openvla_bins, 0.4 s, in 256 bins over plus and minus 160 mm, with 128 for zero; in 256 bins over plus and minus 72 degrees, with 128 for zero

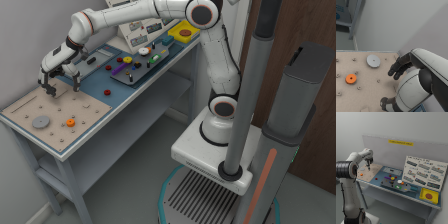R -407 -90 1197, 0 70 71, -98 13 -13, 65, tips 21 23 177, 34 109 178, 8 109 178, -14 57 94, -30 56 84. Base. Camera 872, 0 -71 -70

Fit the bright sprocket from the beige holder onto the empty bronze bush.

80 169 90 128 110 110 121 128 128 128 128 128 128 128 128 128 128 128 128 128 128 128 128 128 128
